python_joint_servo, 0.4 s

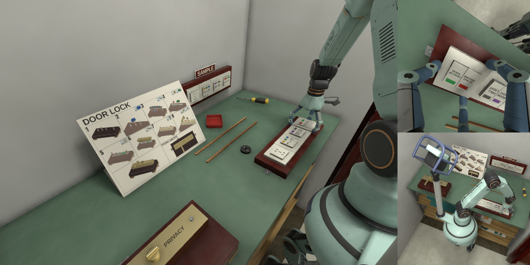R joints 47 27 118 9 31 -150, 275 -316 50, -1 0 -100, -9 100 0, 94, tips 0 -55 147, 48 26 147, -49 27 147. Torso joints 288. Base. Camera 27 482 547, 65 -47 -60, -63 -78 -6
arm.servo_j([0.817, 0.474, 2.062, 0.157, 0.534, -2.615])
arm.gripper.move(0.094)
arm.move_thumb(0.000, -0.055, 0.147)
arm.move_index(0.048, 0.026, 0.147)
arm.move_middle(-0.049, 0.027, 0.147)
torso.move(0.288)
base.move(0.000, 0.000, 0.000)

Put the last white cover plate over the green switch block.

arm.servo_j([0.816, 0.484, 2.063, 0.161, 0.523, -2.618])
arm.gripper.move(0.089)
arm.move_index(0.047, 0.026, 0.147)
arm.move_middle(-0.047, 0.026, 0.147)
